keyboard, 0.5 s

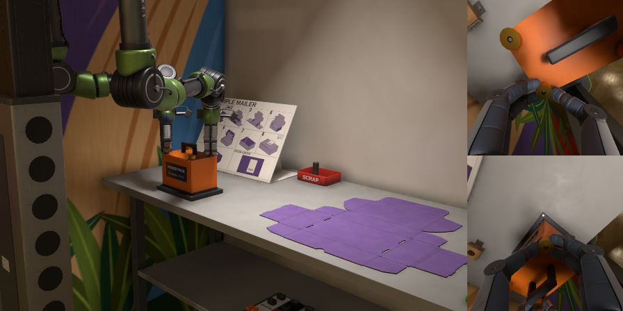R -69 339 1572, -1 100 -2, -2 -2 -100, 15, tips 0 -17 144, 12 16 146, -12 15 146. L -217 342 1603, 0 100 1, 17 1 -99, 14, tips 0 16 144, 12 -16 145, -12 -14 145. Base. Camera 1285, 0 22 98, 100 -1 0

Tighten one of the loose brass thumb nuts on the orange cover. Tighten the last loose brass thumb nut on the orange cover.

R> a1 q25 z10 thumb 0 -16 5 index 0 15 4 middle 0 13 4 L> d1 q25 z10 thumb 0 17 5 index 0 -14 4 middle 0 -13 4
